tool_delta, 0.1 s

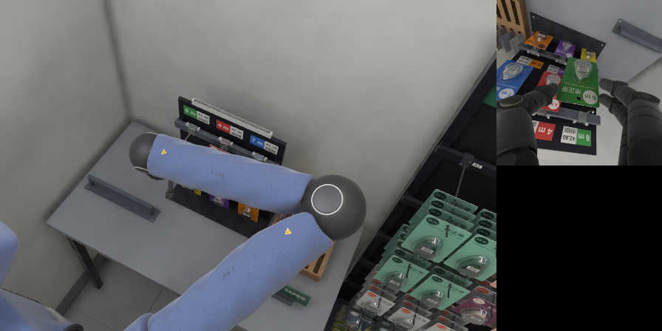R -96 1163 776, 17 84 52, -98 8 19, 71, tips 0 -48 177, 15 44 178, -15 48 178. Base. Camera 1533, 6 82 56, 100 -8 0

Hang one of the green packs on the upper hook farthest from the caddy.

R476531496507500511485t500502500i500500500m500497500 B500500500
